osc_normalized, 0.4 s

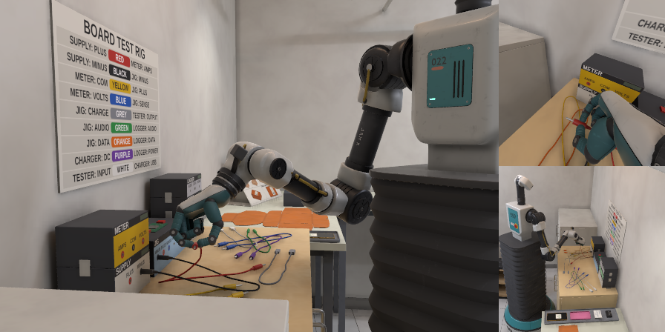R 458 -280 972, 25 37 -89, 84 -54 1, 0, tips 19 35 106, 20 55 108, 7 45 62, -10 43 56, -22 41 51. Base. Camera 823 428 1198, -57 -82 -8, -82 57 -1

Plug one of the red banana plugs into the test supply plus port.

[0.075, -0.051, -0.107, -0.003, 0.018, -0.655, 1.00, 0.000, 0.000, 0.000, 0.000, 0.000, 0.000, 0.000, 0.000, 0.000, 0.000, 0.000, 0.000, 0.000, 0.000, 0.000, 0.000, 0.000, 0.000]
